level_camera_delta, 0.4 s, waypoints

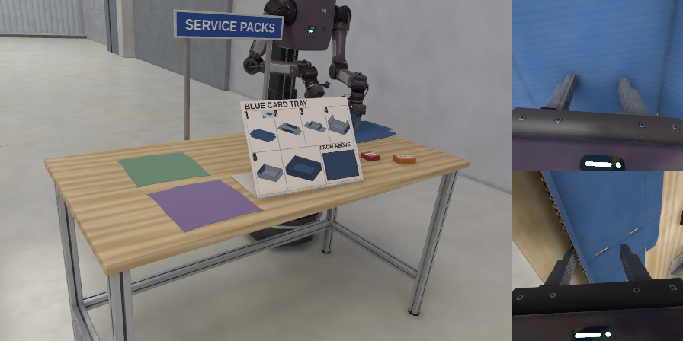R 337 455 1955, 24 82 -52, 36 -57 -74, 61. L 518 518 1971, 0 100 0, -42 0 91, 59. Base. Camera 533, 2 37 93, 100 -7 0

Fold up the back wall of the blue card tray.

R506498500500486499499 L498512502500500500501 B500500500
